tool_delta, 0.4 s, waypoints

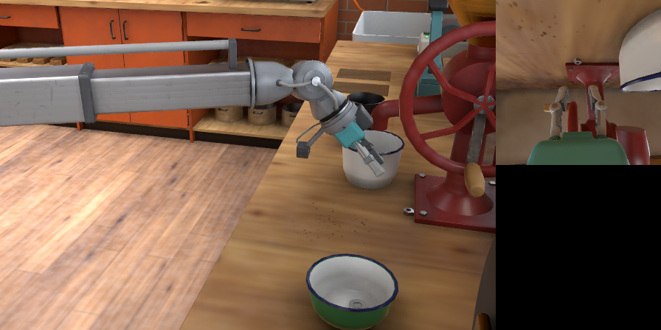R 227 426 870, 64 76 -12, 19 0 98, 30. Camera 520, 0 44 90, 100 1 0

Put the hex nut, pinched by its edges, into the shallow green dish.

R549500557500501500500
